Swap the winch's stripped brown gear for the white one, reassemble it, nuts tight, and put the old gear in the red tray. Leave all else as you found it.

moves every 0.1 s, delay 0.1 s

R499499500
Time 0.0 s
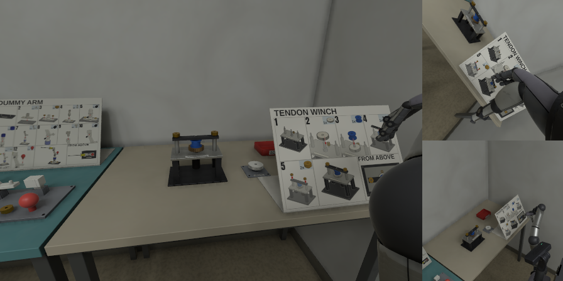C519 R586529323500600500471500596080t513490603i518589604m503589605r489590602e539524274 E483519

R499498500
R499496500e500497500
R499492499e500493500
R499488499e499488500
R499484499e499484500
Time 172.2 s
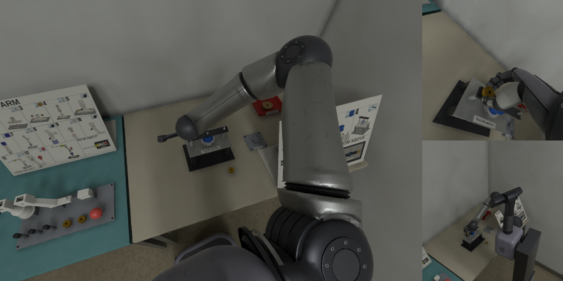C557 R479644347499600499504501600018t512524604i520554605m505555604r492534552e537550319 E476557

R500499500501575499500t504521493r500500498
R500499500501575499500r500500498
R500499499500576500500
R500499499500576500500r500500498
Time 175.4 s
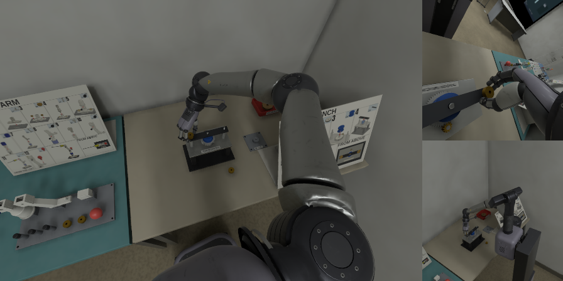C557 R479644347500600503445502416030t513518605i521562605m505561605r492535548e543570321 E476557

R499499498500426498500i499502500r500499505
R499498498500426497500r500499504
R500498499500426497500r500499503
R500498499501427497500
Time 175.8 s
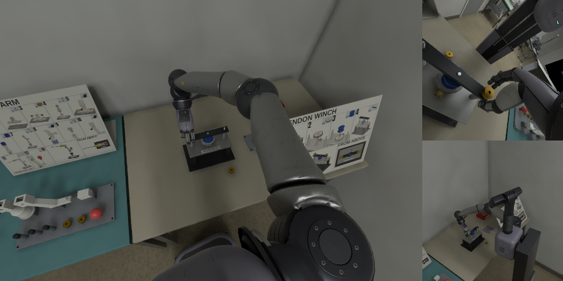C557 R479644346499600502524503403038t513514605i520564605m505565605r492534554e524574322 E476557

R500499499501426497500
R500499499501426498500
R500499499500426498500
R499498499500427498500
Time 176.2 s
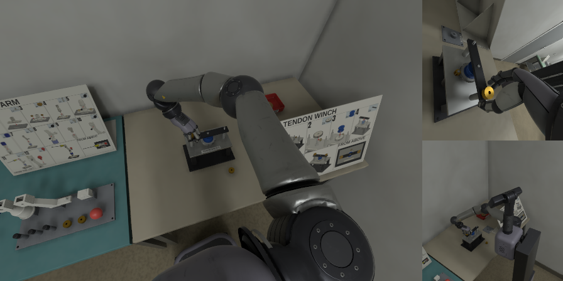C557 R479644346499600502587502451038t513514605i520565605m505565605r492534555e515570320 E476557

R499498499500427498500
R500499499501427498500
R500499499501426498500
R500499498501426498500
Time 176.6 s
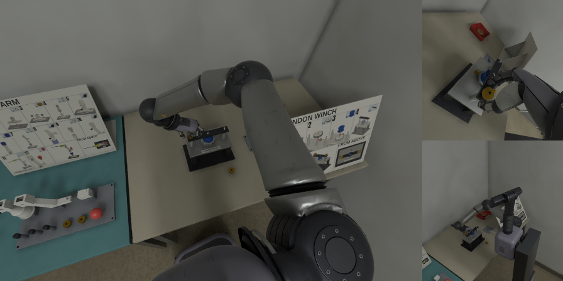C557 R479644347499600502595500530038t513514605i520565605m505565605r492534555e517562320 E476557

R499499498500426498500
R499499498500427498500
R499499498500427498500
R500499498500427498500
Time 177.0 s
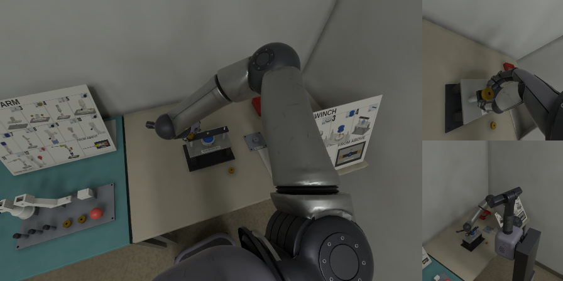C557 R479644347499600502542498591038t513514605i520565605m505565605r492534555e526553319 E476557

R500499497500435498500e544489495
R500499497499450499500
R500500498498468500500
R499500499498483500500
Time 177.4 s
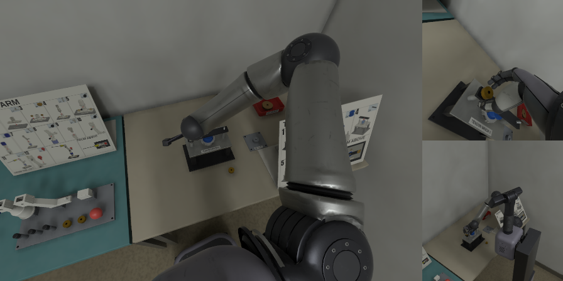C557 R479644347500600501480499598038t513514605i520565605m505565605r492534555e539549318 E476557

hold
hold
hold
hold
R500499499500502500500t500509500i500492500m500492500
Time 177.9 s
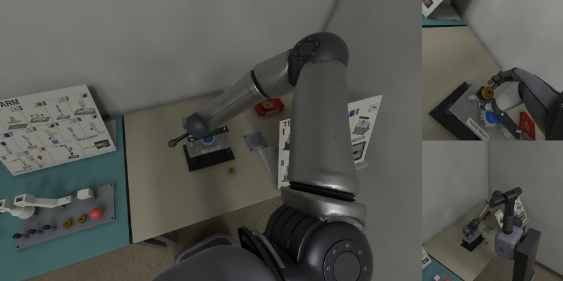C557 R479644346500600500466500594038t513514605i520565605m505565605r492534555e542548317 E476557

R499500499500504500500t500513500i500488500m500488500
R499500499500505500500i500488500m500488500
R499500499500506500500t500506498i499497499m500497499
R499499499500506500500t501512496i499496498m500497498r500500498
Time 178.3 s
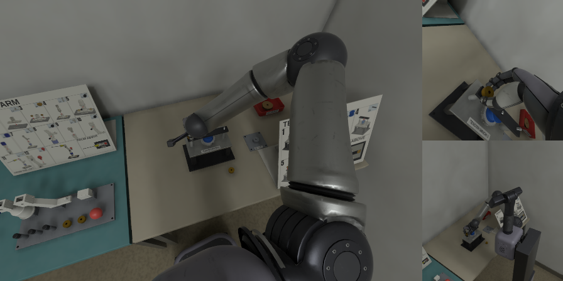C557 R479644347500600500470500595020t513522605i520555606m505555606r492534555e541548318 E476557

R499500499500511500500t502520493i498492497m500493496
R499499500500529500500t502520493i499491497r500500497
R499499500500549500500t503520493i499490497m500492497
R499499500501565500500t503517495m500493498r500500498e459513505
